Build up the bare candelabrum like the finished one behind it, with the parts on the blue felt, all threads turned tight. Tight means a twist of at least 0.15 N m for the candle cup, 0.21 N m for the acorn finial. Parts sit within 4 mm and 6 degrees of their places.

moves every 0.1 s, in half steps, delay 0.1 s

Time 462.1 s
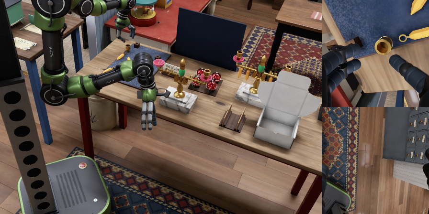C542 R505744494510577437479440423126t500425646i512574647m488574647e414717510 L467782718525596516422530445038t500528645i512472647m488473647e415700654

R498538499e506546501 L500536500e501546498
hold
hold
hold
R499502497
hold
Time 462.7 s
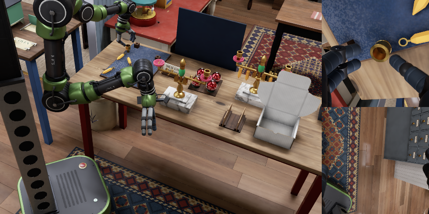C542 R505748494510577437479440423126t500425646i512574647m488574647e414723510 L467786718525595517422530445038t500528645i512472647m488473647e414706653

hold
L497520497502498501500
L497538497
L497550497
L498544499t500496500i500504500m500504500
L498530499t500495500i500505500m500505500
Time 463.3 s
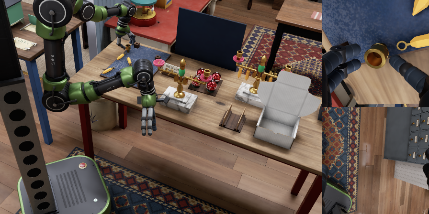C542 R505748494510577437479440423126t500425646i512574647m488574647e414723510 L467793717524595517423530444037t500527645i512473647m488474647e416705655

Lt500495500i500505500m500505500
Lt500495500i500505500m500505500
Lt500495500i500505500m500505500
Lt500499500i500505500m500501500
Lt500499500i500501500m500501500
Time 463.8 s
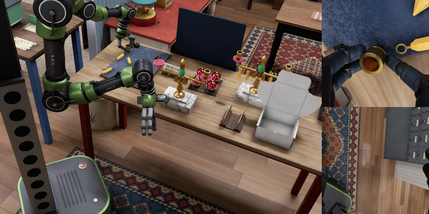C542 R505748494510577437479440423126t500425646i512574647m488574647e414723510 L467794718524595517423530444026t500522646i512479647m488479647e416704656

Lt500494498i500503499m500505498
L498500499t500490497i500505498m500508498
L498492499i500506498
L498484499t500491497i500506498m500508498
L499480497i500506498
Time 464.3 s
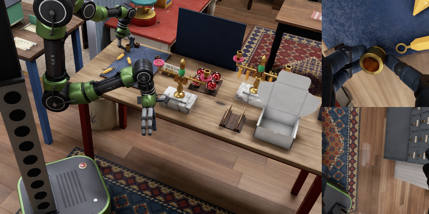C542 R505748494510577437479440423126t500425646i512574647m488574647e414723510 L467793718524595517423530444023t500520645i512480646m488480647e416705655

L499482497t500491497
Lm500508497
Lt500490497i500506498
Lt500489496i500507498m500509497
Lt500488496i500508498m500510497
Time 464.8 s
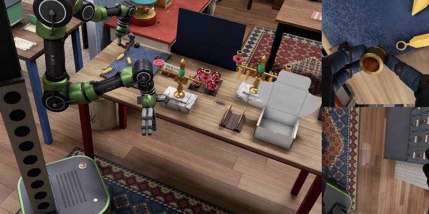C542 R505748494510577437479440423126t500425646i512574647m488574647e414723510 L467791717524595517423530444023t500520645i512481646m488480646e415705654

hold
L498498499
R499492497e504490500 L498490499e502488501
R499474497e504474500 L498474499e502472501
R499456497e504458500 L500454500e502456501
R496446498e504450500 L498444499e501450498
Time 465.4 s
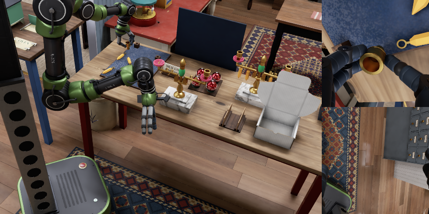C542 R505744494510577437479440423126t500425646i512574647m488574647e415719510 L467787718524595517423530444022t500520645i512481646m488480646e415702654

R496446498e504448500 L499444497e501448498
R498454499e503448499 L497454497e504446502
R499472497e502462501 L499470497e505458504
hold
hold
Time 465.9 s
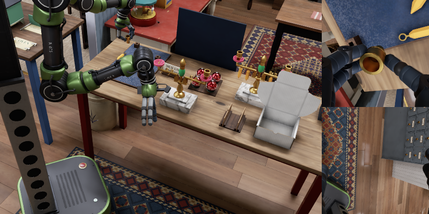C542 R505735494510577437479440423126t500425646i512574647m488574647e414710510 L467778717524595517423530444022t500520645i512481646m488480646e415692654

hold
hold
hold
B499499500
B492493500
B481484500
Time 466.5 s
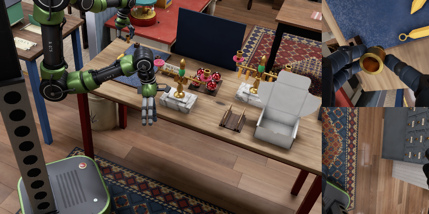C542 R505735494510577437479440423126t500425646i512574647m488574647e414710508 L467778717524595517423530444022t500520645i512481646m488480646e415692653

B470474500
B462466500
B456462500
B455461500
B458463500
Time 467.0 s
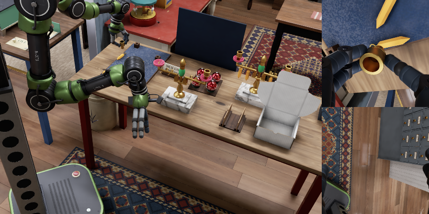C542 R495735471510577438479440423126t500425646i512574647m488574647e402710484 L456778694524595518423530444022t500520645i512481646m488480646e403693628

B464468501
B473476501
B484486500
hold
hold
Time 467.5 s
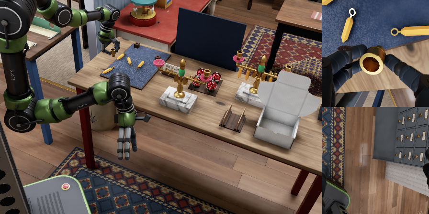C542 R487735453510578438479440422126t500425646i512574647m488574647e396710469 L448777676524595518423530444022t500520645i512481646m488480646e397692614

hold
hold
hold
hold
hold
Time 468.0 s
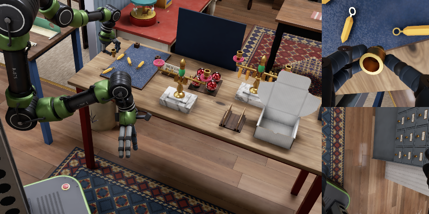C542 R487735455510577437479440423126t500425646i512574647m488574647e396710470 L449778678524595517423530444022t500520645i512481646m488480646e397692614

hold
hold
hold
hold
hold
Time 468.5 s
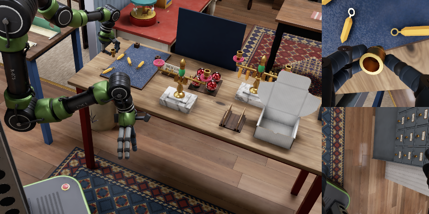C542 R487735454510577437479440423126t500425646i512574647m488574647e396710469 L449778678524595517423530444022t500520645i512481646m488480646e397692614

L512488483499492497500
L529478469496482494500
L553462447497464481500
L571450430495446470500
L583438413488424462500
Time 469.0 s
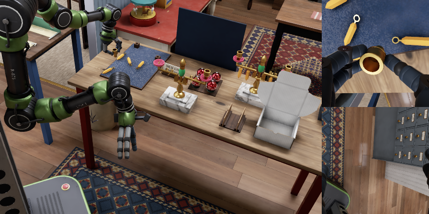C542 R487735454510577437479440423126t500425646i512574647m488574647e396710469 L455774672528594520433534434022t500520645i512481646m488480646e395696608

L590428406477406457500
L592426407463396458500
L591428408456392461500
L589430414450390464500
L586434415448390465500
